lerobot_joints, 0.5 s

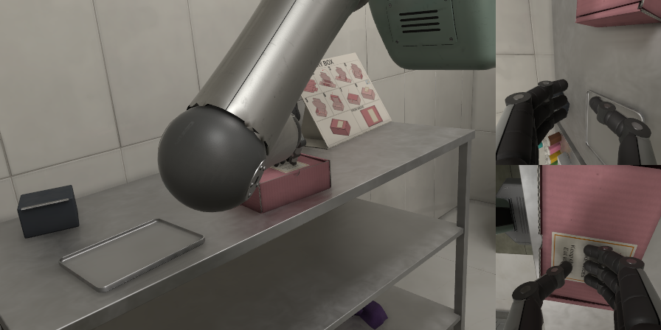R joints 89 9 -109 87 -71 4 160, 491 -7 890, -7 1 -100, 99 13 -6, 15, tips 0 -18 145, 23 16 147, 0 15 146, -23 14 146. L joints -18 56 -36 139 36 -50 28, 458 244 942, 84 -4 -54, -54 3 -84, 30, tips 0 24 145, 23 -23 146, 0 -23 147, -23 -23 147. Torso joints 793. Base. Camera -317 743 1214, 76 -59 -29, -63 -77 -10
{"right_j1.pos": 89.2, "right_j2.pos": 9.4, "right_j3.pos": -108.9, "right_j4.pos": 87.2, "right_j5.pos": -71.1, "right_j6.pos": 3.9, "right_j7.pos": 160.4, "right_grip.pos": 12, "right_thumb_x.pos": 0.0, "right_thumb_y.pos": -17.7, "right_thumb_z.pos": 145.2, "right_index_x.pos": 23.0, "right_index_y.pos": 16.2, "right_index_z.pos": 146.6, "right_middle_x.pos": 0.0, "right_middle_y.pos": 15.1, "right_middle_z.pos": 146.3, "right_ring_x.pos": -23.0, "right_ring_y.pos": 14.1, "right_ring_z.pos": 145.8, "left_j1.pos": -17.7, "left_j2.pos": 55.6, "left_j3.pos": -36.4, "left_j4.pos": 138.8, "left_j5.pos": 36.1, "left_j6.pos": -50.0, "left_j7.pos": 28.3, "left_grip.pos": 23, "left_thumb_x.pos": 0.0, "left_thumb_y.pos": 24.4, "left_thumb_z.pos": 144.9, "left_index_x.pos": 23.0, "left_index_y.pos": -22.8, "left_index_z.pos": 146.4, "left_middle_x.pos": 0.0, "left_middle_y.pos": -22.9, "left_middle_z.pos": 146.6, "left_ring_x.pos": -23.0, "left_ring_y.pos": -22.9, "left_ring_z.pos": 147.0, "t1.pos": 793.0, "forward.pos": 0.0, "left.pos": 0.0, "turn_left.pos": 0.0}

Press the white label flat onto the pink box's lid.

{"right_j1.pos": 93.9, "right_j2.pos": 11.3, "right_j3.pos": -107.7, "right_j4.pos": 92.5, "right_j5.pos": -72.9, "right_j6.pos": 6.5, "right_j7.pos": 162.0, "right_grip.pos": 21, "right_thumb_x.pos": 0.0, "right_thumb_y.pos": -24.7, "right_thumb_z.pos": 145.2, "right_index_x.pos": 23.0, "right_index_y.pos": 23.2, "right_index_z.pos": 146.5, "right_middle_x.pos": 0.0, "right_middle_y.pos": 22.8, "right_middle_z.pos": 146.4, "right_ring_x.pos": -23.0, "right_ring_y.pos": 23.1, "right_ring_z.pos": 146.6, "left_j1.pos": -17.8, "left_j2.pos": 55.6, "left_j3.pos": -36.4, "left_j4.pos": 138.9, "left_j5.pos": 36.3, "left_j6.pos": -50.0, "left_j7.pos": 28.1, "left_grip.pos": 24, "left_thumb_x.pos": 0.0, "left_thumb_y.pos": 24.0, "left_thumb_z.pos": 144.8, "left_index_x.pos": 23.0, "left_index_y.pos": -22.9, "left_index_z.pos": 146.3, "left_middle_x.pos": 0.0, "left_middle_y.pos": -23.0, "left_middle_z.pos": 146.5, "left_ring_x.pos": -23.0, "left_ring_y.pos": -23.0, "left_ring_z.pos": 146.9, "t1.pos": 792.8, "forward.pos": 0.0, "left.pos": 0.0, "turn_left.pos": 0.0}
